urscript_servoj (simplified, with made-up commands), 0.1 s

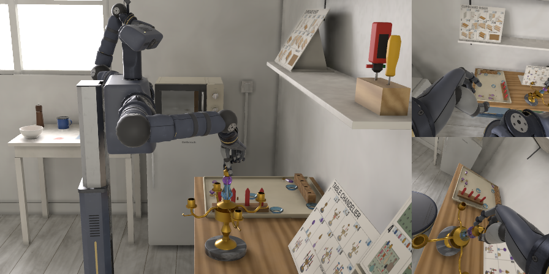R joints 41 97 -41 124 118 -60 -42, 372 -321 304, -2 -2 -100, 42 91 -2, 2, tips 1 35 125, 28 60 125, 7 45 70, -10 41 63, -21 41 56. L joints 82 126 -8 101 148 -106 49, 120 380 686, 17 -62 -77, -97 -26 -1, 27, tips 15 -18 124, 15 -76 125, 6 -44 74, -10 -40 66, -21 -39 59. Torso joints 744. Base. Camera 108 -1798 829, 12 96 -26, 99 -12 1
right: servoj([0.7183, 1.6851, -0.7135, 2.1663, 2.0552, -1.0392, -0.7357])
right: rq_move(249)
right: set_thumb([0.001, 0.035, 0.125])
right: set_index([0.028, 0.060, 0.125])
right: set_middle([0.007, 0.045, 0.070])
right: set_ring([-0.010, 0.041, 0.063])
right: set_little([-0.021, 0.041, 0.056])
left: servoj([1.4293, 2.2028, -0.1356, 1.7661, 2.5831, -1.8562, 0.8555])
left: rq_move(184)
left: set_thumb([0.015, -0.018, 0.124])
left: set_index([0.015, -0.076, 0.125])
left: set_middle([0.006, -0.044, 0.074])
left: set_ring([-0.010, -0.040, 0.066])
left: set_little([-0.021, -0.039, 0.059])
set_torso([0.744])
set_base([0.000, 0.000, 0.0000])

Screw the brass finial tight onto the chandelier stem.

right: servoj([0.7184, 1.6860, -0.7136, 2.1679, 2.0535, -1.0377, -0.7340])
right: rq_move(255)
right: set_thumb([0.016, 0.047, 0.122])
right: set_index([0.020, 0.047, 0.119])
right: set_middle([0.007, 0.045, 0.069])
right: set_little([-0.022, 0.041, 0.056])
left: rq_move(183)
left: set_index([0.015, -0.075, 0.125])
left: set_ring([-0.010, -0.040, 0.065])
left: set_little([-0.021, -0.040, 0.059])
set_base([0.000, 0.000, -0.0004])
